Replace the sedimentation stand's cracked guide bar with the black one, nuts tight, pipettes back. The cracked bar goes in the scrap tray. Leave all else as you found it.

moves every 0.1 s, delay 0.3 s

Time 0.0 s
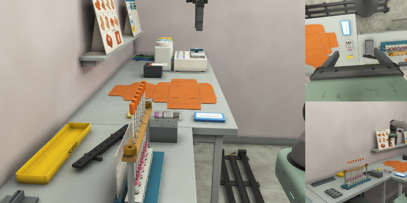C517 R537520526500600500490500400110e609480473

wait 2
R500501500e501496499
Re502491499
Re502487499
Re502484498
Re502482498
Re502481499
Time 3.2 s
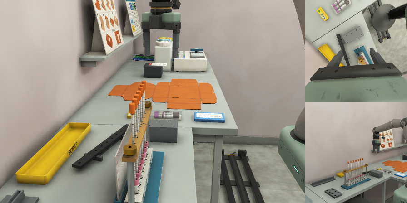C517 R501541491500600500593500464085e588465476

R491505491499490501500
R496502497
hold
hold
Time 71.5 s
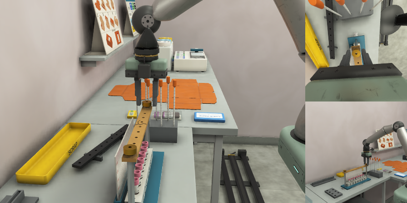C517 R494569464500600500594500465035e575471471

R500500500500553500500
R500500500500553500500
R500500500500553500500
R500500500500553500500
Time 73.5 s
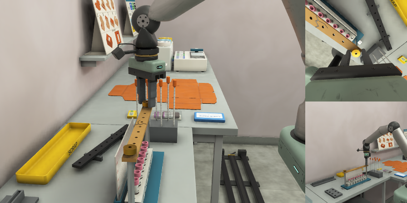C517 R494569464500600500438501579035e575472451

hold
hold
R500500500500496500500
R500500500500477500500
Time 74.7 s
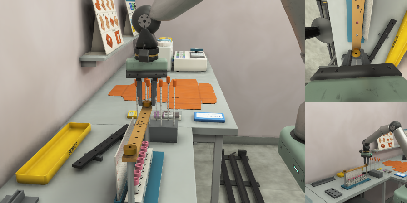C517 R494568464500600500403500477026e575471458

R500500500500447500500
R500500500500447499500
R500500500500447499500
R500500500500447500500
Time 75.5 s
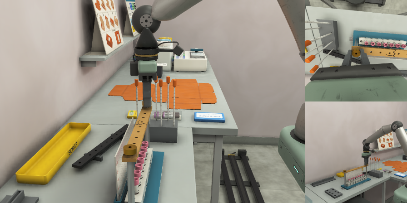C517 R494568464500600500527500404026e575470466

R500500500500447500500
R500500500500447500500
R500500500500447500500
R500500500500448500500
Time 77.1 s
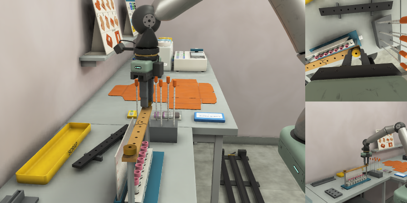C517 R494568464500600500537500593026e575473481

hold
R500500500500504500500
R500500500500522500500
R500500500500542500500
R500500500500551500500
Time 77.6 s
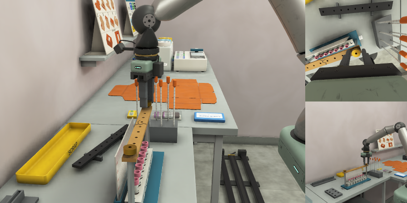C517 R494568464500600500538500593036e575473481

R500500500500553500500
R500500500500553500500
R500500500500553500500
R500500500500553500500
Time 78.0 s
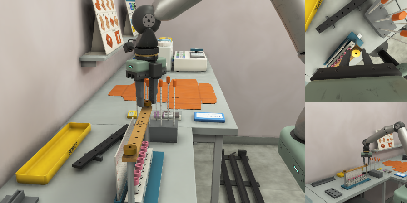C517 R494568464500600500585500553036e575472476

R500500500500552500500
R500500500500552500500
R500500500500553500500
R500500500500553500500
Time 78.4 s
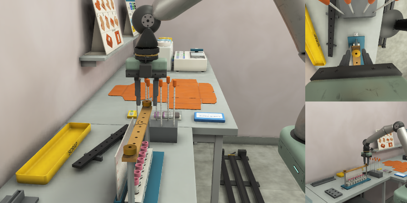C517 R494568464500600500597500475036e575471471

R500500500500553500500
R500500500500553500500
R500500500500552500500
R500500500500552500500
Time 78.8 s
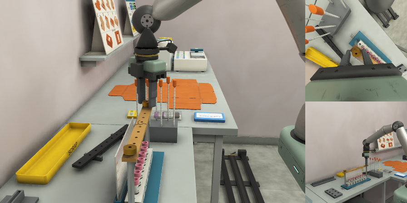C517 R494568464500600500549500413036e575470467

R500500500500553500500
R500500499500553500500
R500500500500552500500
R500500500500552500500
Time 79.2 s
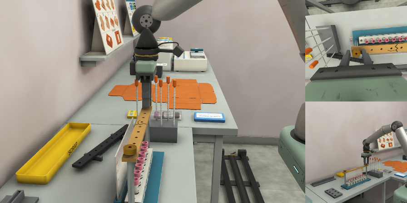C517 R494568464500600500471500404036e575470463

R500500500500553500500
R500500500500553500500
R500500500500553500500
R500500500500553500500
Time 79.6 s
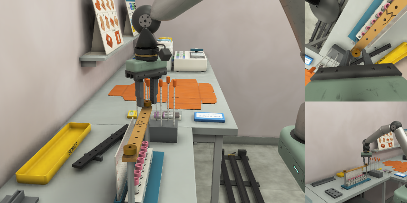C517 R494568464500600500411500454036e575471458

R500500500500552500500
R500500500500552500500
R500500500500549500500
R500500500500531501500
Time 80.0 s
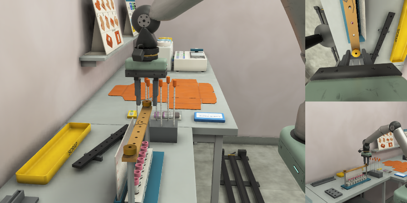C517 R494568464500600500405500533036e575471454

hold
R500500500500501500500
R500500500500500500486
hold
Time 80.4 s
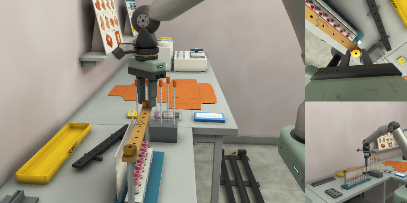C517 R494568464500600500438500579036e575472451

hold
hold
R500500500500496500500
R500500500500477500500
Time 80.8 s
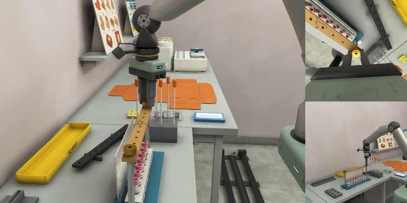C517 R494568464500600500439500579026e575472451

R500500500500458500500
R500500500500449500500
R500500500500447500500
R500500500500447500500
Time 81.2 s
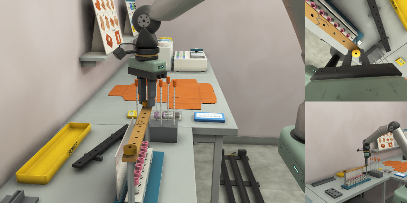C517 R494568464500600500422500562026e575471453

R500500500501447500500
R500500500501447500500
R500500500500447500500
R500500500500448500500
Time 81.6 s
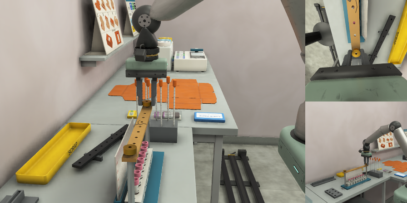C517 R494568464500600500401500487026e575471458

R500500500500448500500
R500500500500447500500
R500500500500447500500
R500500500500447500500
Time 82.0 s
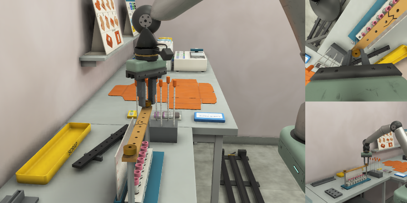C517 R494568464500600500440500420026e575470462

R500500500500447500500
R500500500500447500500
R500500500500447500500
R500500500500447500500
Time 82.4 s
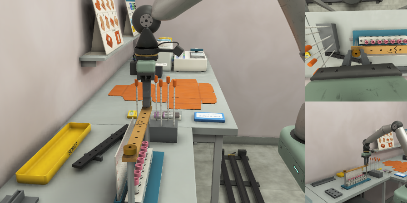C517 R494568464500600500517500401026e575470466

R500500500500447500500
R500500500500448500500
R500500500500448500500
R500500500500447500500
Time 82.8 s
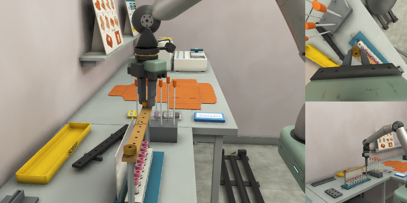C517 R494568464500600500583500444026e575471471

R500500500500447500500
R500500500500447500500
R500500500500447500500
R500500500500447500500
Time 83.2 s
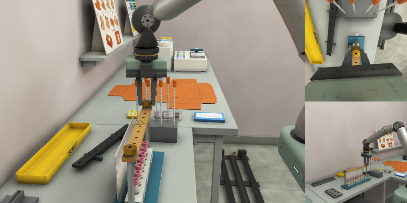C517 R494568464500600500598500521026e575471475

R500500500500451500500
R500500500500470500500
R500500500500490500500
hold
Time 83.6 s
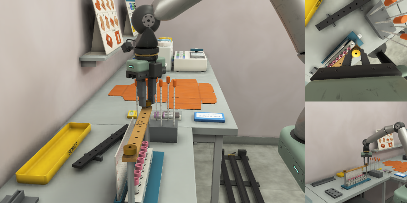C517 R494568464500600500553500585026e575472480

hold
R500500500500500500510
hold
hold
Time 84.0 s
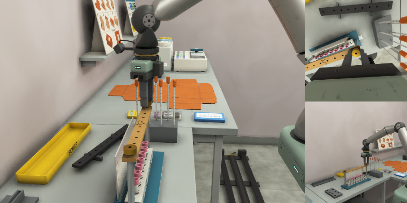C517 R494568464500600500537500593026e575473481

hold
R500500500500512500500
R500500500500534500500
R500500500500548500500
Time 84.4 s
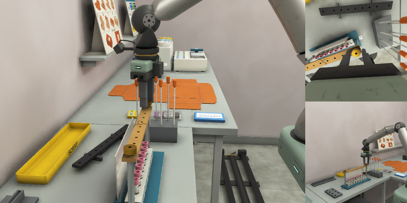C517 R494568464500600500537500593036e575473481

R500500500500552500500
R500500500500552500500
R500500500500553500500
R500500500500553500500
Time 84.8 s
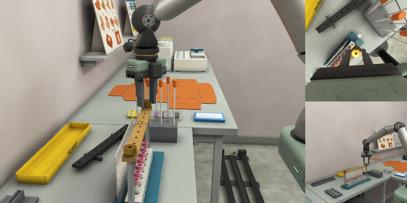C517 R494568464500600500585500553036e575472477

R500500500500553500500
R500500500500553500500
R500500500501553500500
R500500500500552500500
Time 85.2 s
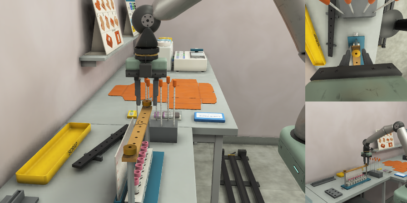C517 R494568464500600500597500475036e575471472

R500500500500552500500
R500500501500553500500
R500499500500553500500
R500499500500553500500
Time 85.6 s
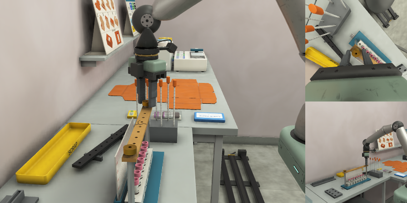C517 R494568464500600500549500413036e575470467

R500500500500553500500
R500501500500553500500
R500500500500552500500
R500500500500552500500
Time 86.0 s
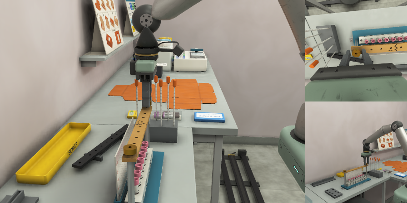C517 R494568464500600500471500404036e576470463

R500500500500553500500
R500500500500553500500
R500500500500553500500
R500500500500552500500
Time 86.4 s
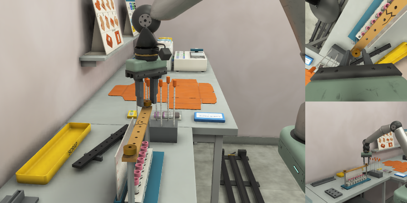C517 R494568464500600500411500455036e575471459

R500500500500552500500
R500500500500553500500
R500500500500553500500
R500500500500540500500
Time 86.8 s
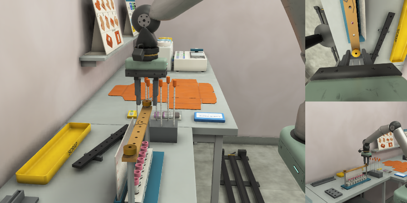C517 R494568464500600500405500532036e575471455

R500500500500519500500
hold
hold
R500500500500500501464
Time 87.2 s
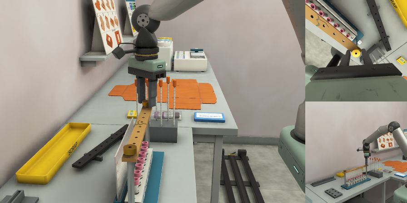C517 R494568464500600500438500578036e575472451

hold
hold
hold
R500500500500488500500
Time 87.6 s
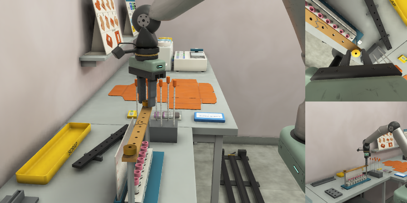C517 R494568464500600500439500579025e575471452

R500500500500466500500
R500500500500452500500
R500500500500448500500
R500500500501447500500
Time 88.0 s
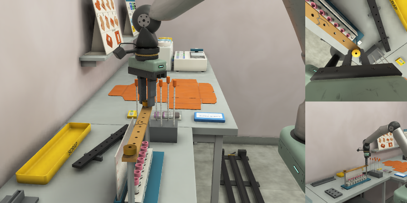C517 R494568464500600500422500562025e575471453

R500500500500447500500
R500500500500447500500
R500500500500447500500
R500500500500447500500
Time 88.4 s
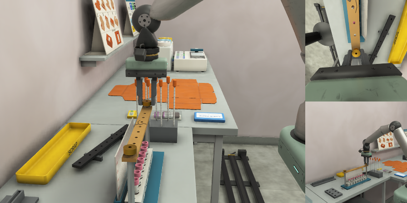C517 R494568464500600500401500487025e575471458

R500500500500447500500
R500500500500448500500
R500500500500448500500
R500500500500447500500
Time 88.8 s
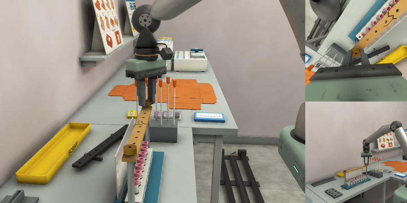C517 R494568464500600500441500419025e575470462

R500500500500447500500
R500500500500447500500
R500500500500447500500
R500500500500447500500
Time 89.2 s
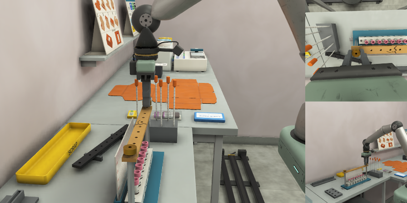C517 R494568464500600500517500401025e575470466

R500500500500448500500
R500500500500447500500
R500500500500447500500
R500500500500447500500
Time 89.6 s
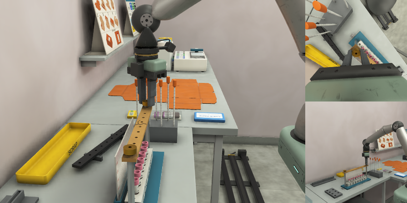C517 R494568464500600500583500444025e575471470

R500500500500447500500
R500500500500447500500
R500500500500448500500
R500500500500448500500
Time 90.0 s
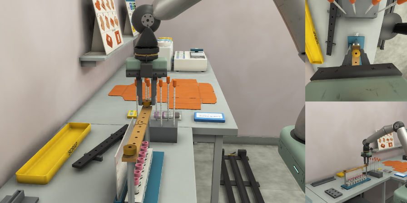C517 R494568464500600500598500521025e575471475

R500500500500447500500
R500500500500459500500
R500499500500481500500
R500498500
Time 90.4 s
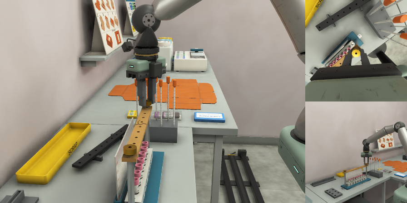C517 R494568464500600500552500585025e575472479

R500497500
R500498500500500500500
hold
hold
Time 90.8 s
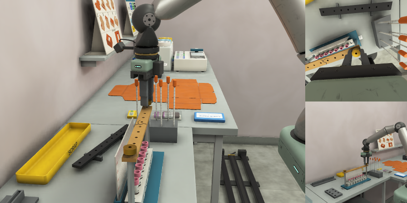C517 R494567464500600500537500593025e575472480

R500498500
R500495500
R500492500
R500489500500501500500
R497487497499508500500
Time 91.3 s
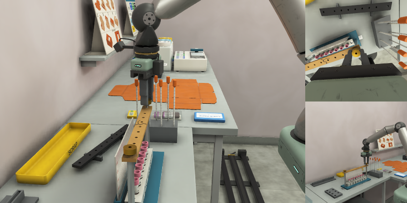C517 R494566464500600500537500593025e575472480

R494488492500518500500
R488493487500532500500
R484498482500544500500
R483500480500550500500
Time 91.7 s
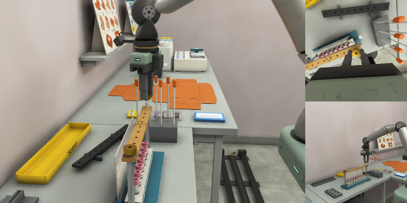C517 R493562463500600500546500589025e576471479

R482501479500551500500
R482501479500551500500
R482501479500552500500
R482500479500552500500
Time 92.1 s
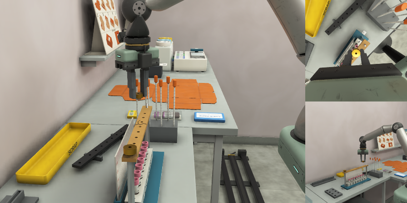C517 R486560455500600500591500542025e569474472

R482501479500552500500
R482501479500552500500
R482501479500552501500
R482501479500552501500
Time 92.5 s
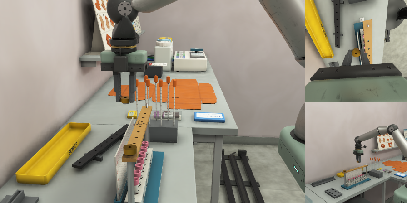C517 R478561446500600500594500465025e562479464

R482501480500552500500
R483502480500552500500
R483504480500552500500
R485510482500552500500
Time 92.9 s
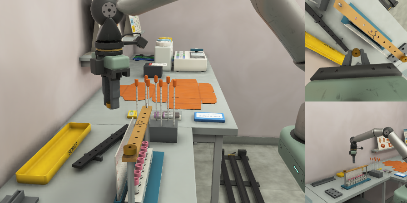C517 R470561437500600500541500409025e556485454

R488518486500552500500
R491526490500552501500
R493532492500552501500
R494536493500552500500
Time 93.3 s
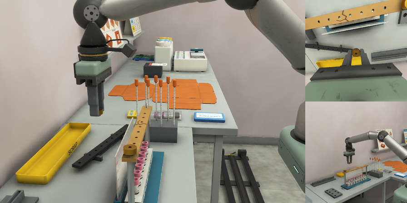C517 R463565428501600500463500407025e550494446

R494538493500551500500
R495539494500545501500
R496541495500537501500
R497543498500524501500
